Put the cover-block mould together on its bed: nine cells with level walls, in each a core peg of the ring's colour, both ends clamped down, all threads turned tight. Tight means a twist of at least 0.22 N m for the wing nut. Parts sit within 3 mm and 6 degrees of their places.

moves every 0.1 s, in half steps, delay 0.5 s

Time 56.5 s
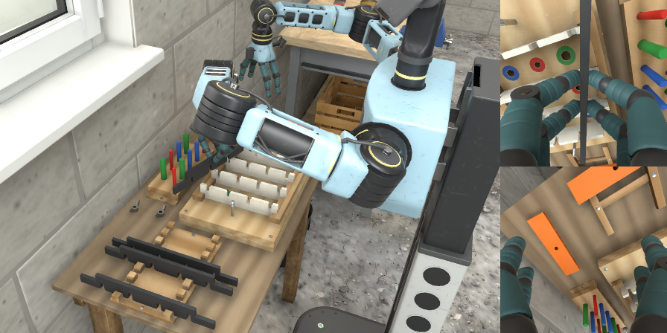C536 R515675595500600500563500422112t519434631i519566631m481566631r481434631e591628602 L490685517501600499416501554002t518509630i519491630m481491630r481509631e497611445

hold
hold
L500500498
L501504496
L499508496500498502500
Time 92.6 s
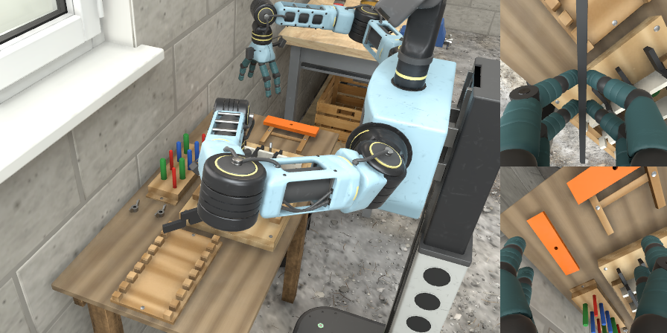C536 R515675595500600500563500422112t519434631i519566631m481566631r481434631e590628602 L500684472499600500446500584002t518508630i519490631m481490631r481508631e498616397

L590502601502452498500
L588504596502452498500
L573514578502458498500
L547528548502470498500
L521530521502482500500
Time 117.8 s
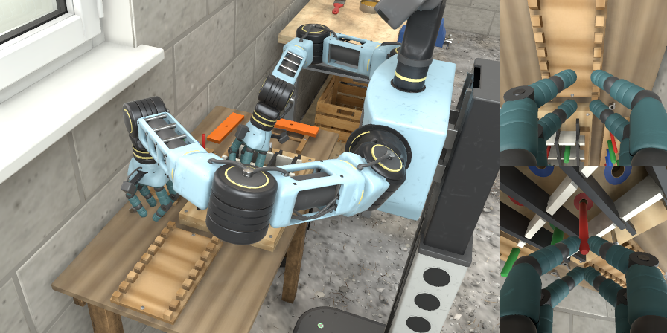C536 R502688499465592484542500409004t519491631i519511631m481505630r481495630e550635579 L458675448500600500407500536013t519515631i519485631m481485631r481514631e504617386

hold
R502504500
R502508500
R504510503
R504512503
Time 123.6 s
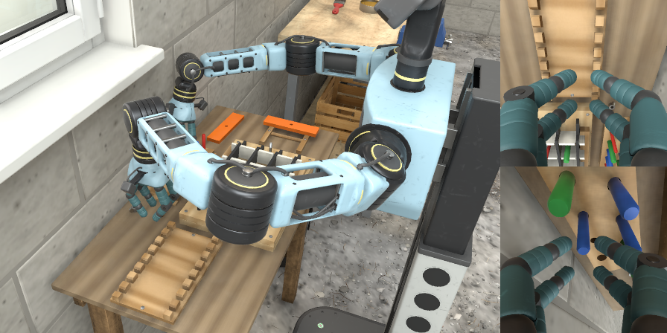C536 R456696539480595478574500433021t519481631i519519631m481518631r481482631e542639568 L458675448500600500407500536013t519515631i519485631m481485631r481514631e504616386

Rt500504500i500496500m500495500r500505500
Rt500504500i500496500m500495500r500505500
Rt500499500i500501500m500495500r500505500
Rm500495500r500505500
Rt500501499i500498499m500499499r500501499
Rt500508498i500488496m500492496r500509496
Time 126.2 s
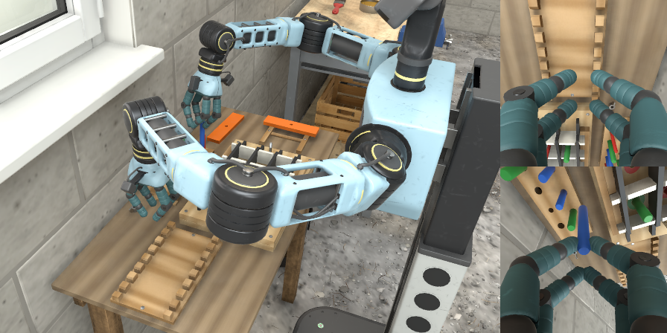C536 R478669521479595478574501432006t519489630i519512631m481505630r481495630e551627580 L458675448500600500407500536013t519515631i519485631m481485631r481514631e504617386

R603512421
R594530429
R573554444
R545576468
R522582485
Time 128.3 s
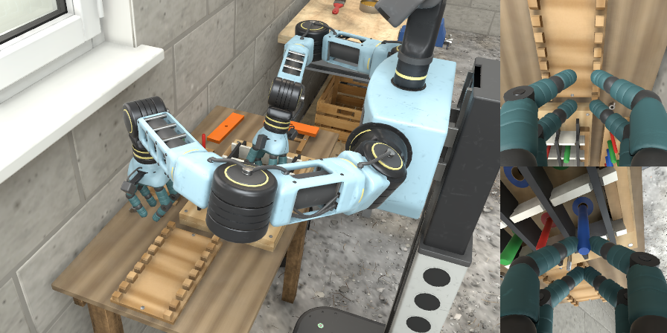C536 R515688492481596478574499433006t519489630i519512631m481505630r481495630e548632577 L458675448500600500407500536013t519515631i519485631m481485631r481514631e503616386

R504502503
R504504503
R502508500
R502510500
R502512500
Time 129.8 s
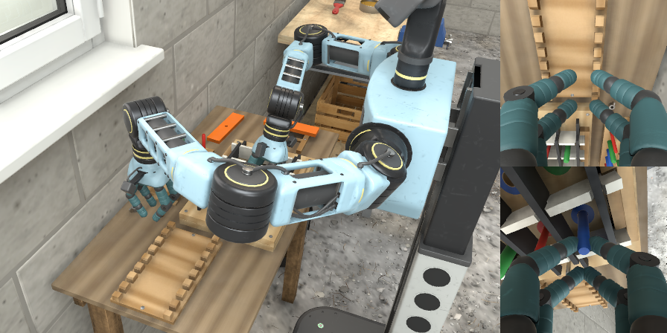C536 R515693492481596478574499433006t519489630i519512631m481505630r481495630e548635577 L458675448500600500407500536013t519515631i519485631m481485631r481514631e503616386

Rt500497500i500503500m500503500r500497500
Rt500495500i500505500m500505500r500495500
Rt500491500i500509500m500511500r500488500
Ri500506500m500511501
Rt500497501i500503500
Rr500495501
Rt500501500
Rm500502500
Rr500499500
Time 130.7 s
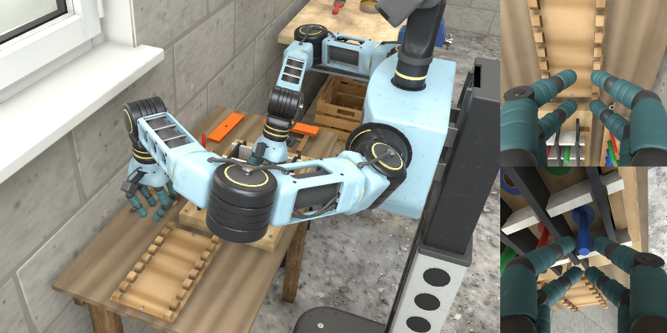C536 R515693492481596478574499433021t519482631i519519631m481513630r481487631e549635577 L458675448500600500407500536013t519515631i519485631m481485631r481514631e503616386

R502496500m500501500
R502486500
R502476502
R497466508
R485464518
R463472543502500498500
R439484566
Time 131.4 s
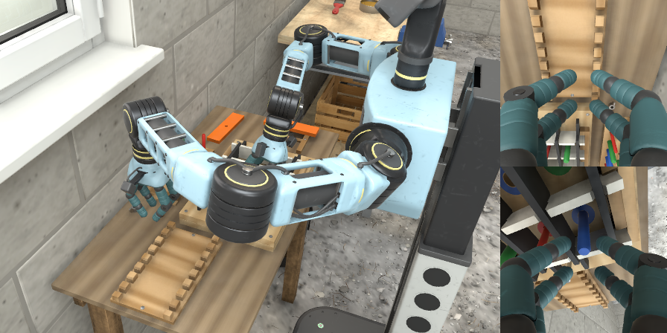C536 R515693492481596478574499433024t519480631i519520631m481520631r481480631e548635577 L458675448500600500407500536013t519515631i519485631m481485631r481514631e503616386

R425492584505500497500
R417496593
R413496596504500499500e516494517
R413498596504500499500e509492509
R413498596504500499500
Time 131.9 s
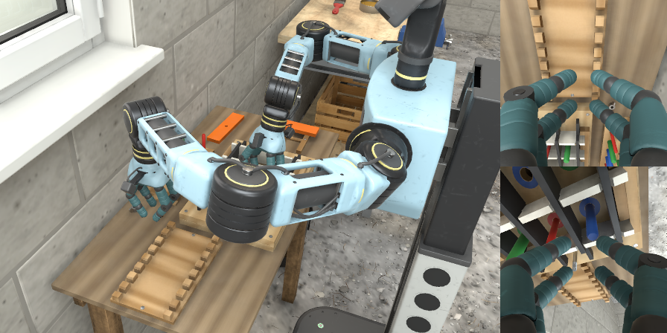C536 R511687496481596478574499433024t519480631i519520631m481520631r481480631e551632580 L458675448500600500407500536013t519515631i519485631m481485631r481514631e503616386

R413498594504500499500
R413496594504502499500
R413498594504502499500
R413498596506502499500
R413498594506500499500
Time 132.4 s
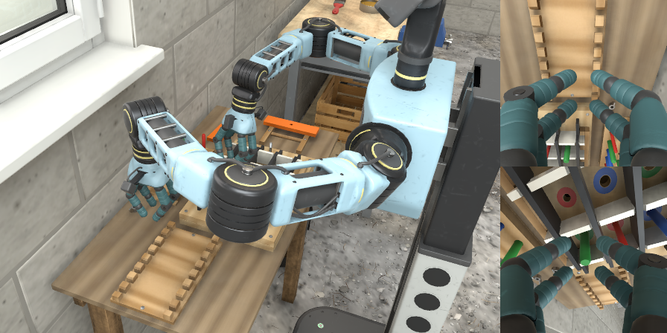C536 R493687515484597481574499433024t519480631i519520631m481520631r481480631e554631583 L458675448500600500407500536013t519515631i519485631m481485631r481514631e503616386

R415498592
R422502585504500501500
R444514562504500501500
R466524539
R485522518
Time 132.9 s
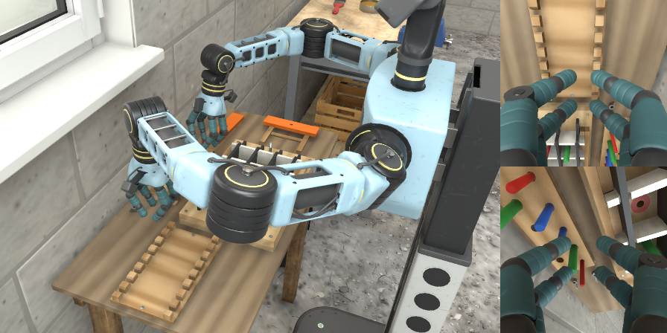C536 R474686535486598483574499433024t519480631i519520631m481520631r481480631e550631579 L458675448500600500407500536013t519515631i519485631m481485631r481514631e504616386

hold
hold
hold
hold
hold
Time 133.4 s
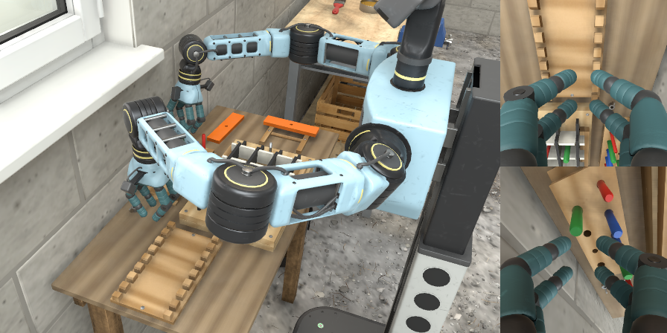C536 R461689549487598485574499433024t519480631i519520631m481520631r481480631e544633571 L458675448500600500407500536013t519515631i519485631m481485631r481514631e504616386

hold
R504498499
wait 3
R502514498
R501526496
R500536498
R500536498
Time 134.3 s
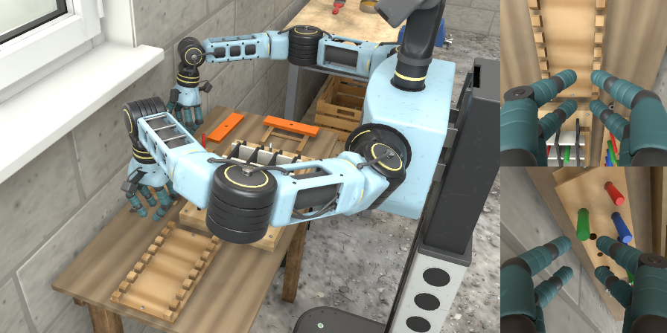C536 R460690550487598486574500433024t519480631i519520631m481520631r481480631e544633571 L458675448500600500407500536013t519515631i519485631m481485631r481514631e504616386

R502526500
hold
hold
hold
hold
Rt500505500i500495500m500495500r500505500
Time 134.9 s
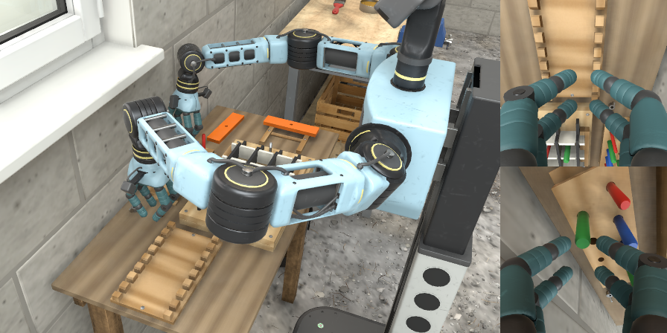C536 R460696549487598486574500433024t519480631i519520631m481520631r481480631e543636569 L458675448500600500407500536013t519515631i519485631m481485631r481514631e504616386

hold
Ri500495500m500495500r500505500
Rt500505500i500495500m500495500r500505500
Rt500505500i500495500m500495500r500505500
Rt500501500i500499500m500495500r500505500
Rt500499500m500495500r500505500
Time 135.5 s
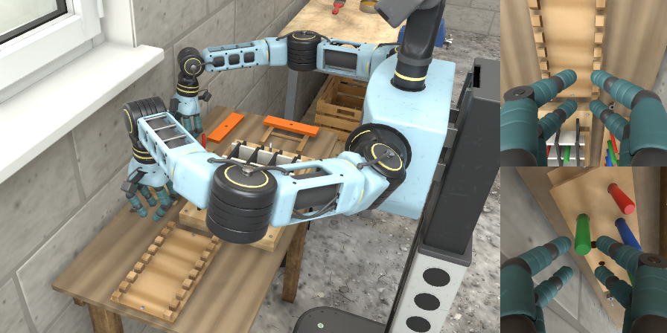C536 R460697549487598486574500433020t519482631i519518631m481518631r481481631e543636569 L458675448500600500407500536013t519515631i519485631m481485631r481514631e504616386

Rm500495500r500505500
Rm500495500r500505500
Rm500495500r500505500
Rt500507497i500490496m500493496r500507496
Rt500513495i500481492m500485492r500515492
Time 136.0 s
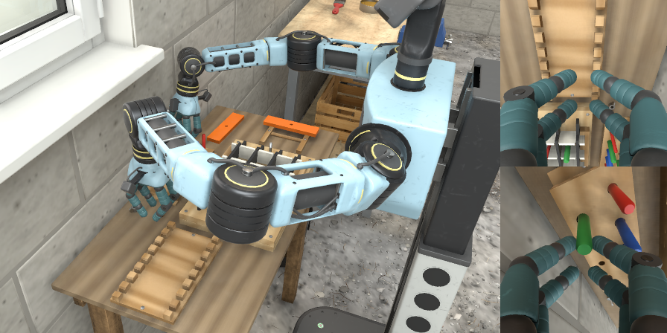C536 R460697549487598486574500433013t519486632i519515632m481511631r481489631e543636569 L458675448500600500407500536013t519515631i519485631m481485631r481514631e504616386

Rt500517492i500475487m500478486r500522486
Rm500480488
R504488501t500515493m500480488
R504468501i500476488r500520488
R504438501
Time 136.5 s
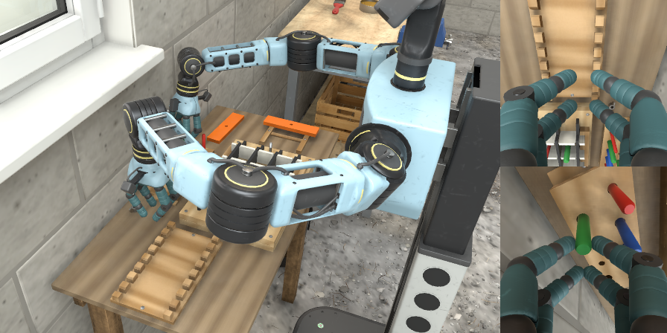C536 R460697549487598486574500433011t519486631i519514631m481506631r481494631e543636569 L458675448500600500407500536013t519515631i519485631m481485631r481514631e504616386

R504410501
R511394494
R527388484
R552408467
R581442450
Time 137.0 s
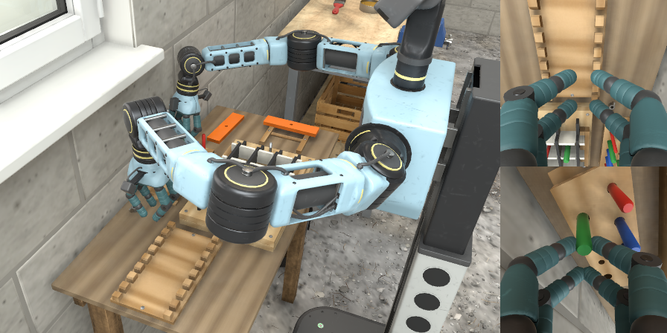C536 R460694549487598486574500433009t519488630i519513631m481505630r481495630e543634570 L458675448500600500407500536013t519515631i519485631m481485631r481514631e504616386

R603474435
R614492426498500498500
R619498423
R619500423
R617500423e530492527
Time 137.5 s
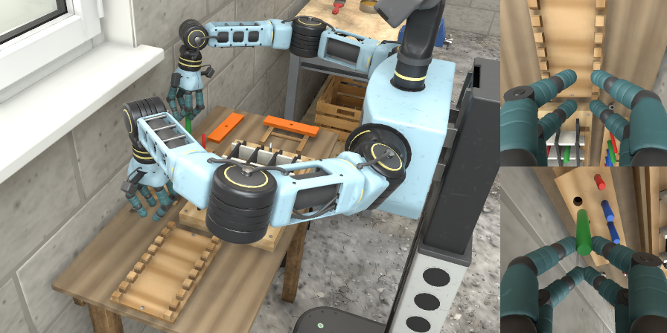C536 R465674546486598486574501433009t519488630i519513631m481505630r481495630e547626576 L458675448500600500407500536013t519515631i519485631m481485631r481514631e504616386

R617500423
R617502423
R619502421
R617504423
R615510424
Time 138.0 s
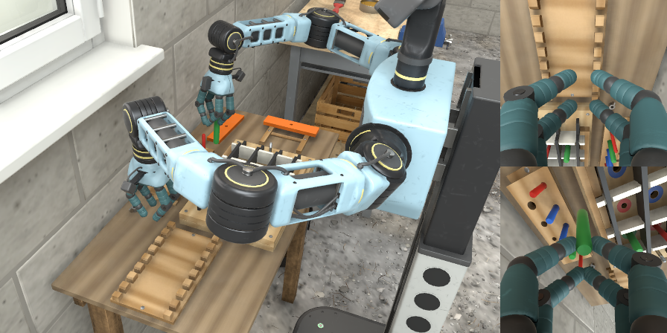C536 R488672530486598486574501433009t519488630i519513631m481505630r481495630e557625585 L458675448500600500407500536013t519515631i519485631m481485631r481514631e504616386

R596532438
R565562459
R534578479
R513576492e496528499
R506554499e500520502
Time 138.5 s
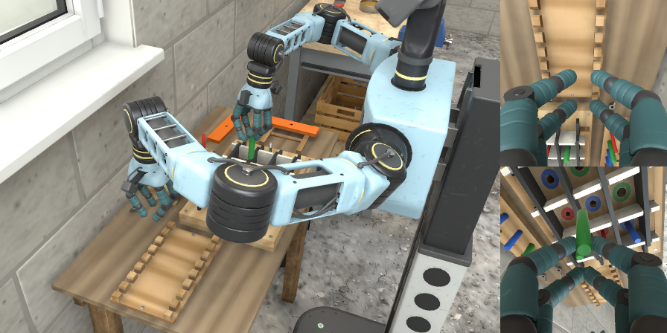C536 R511672514486598486574501432009t519488630i519513631m481505630r481495630e559623587 L458675448500600500407500536013t519515631i519485631m481485631r481514631e503616386

R504530501
hold
hold
hold
hold
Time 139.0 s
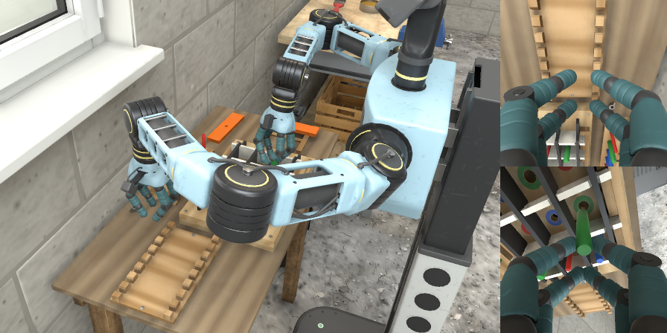C536 R521685508487598486574500433009t519488630i519513631m481505630r481495630e557628586 L458675448500600500407500536013t519515631i519485631m481485631r481514631e503616386

hold
Rt500514494i500475487
R502504500
R502508500498500500500
R502512500
R502510502
R502510502
hold
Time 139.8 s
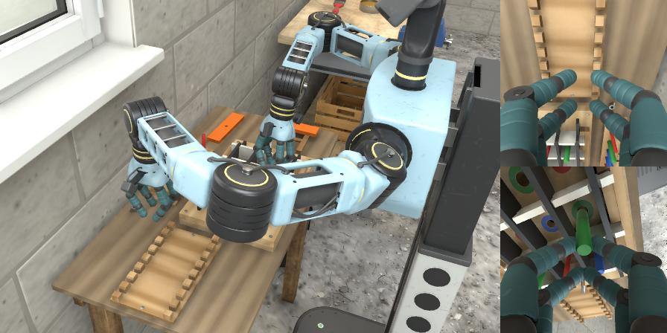C536 R521687507487598485574500433009t519488630i519513631m481505630r481495630e557629586 L458675448500600500407500536013t519515631i519485631m481485631r481514631e503616386

R502504500
R502502500
R504502501
R504504501
R502506500
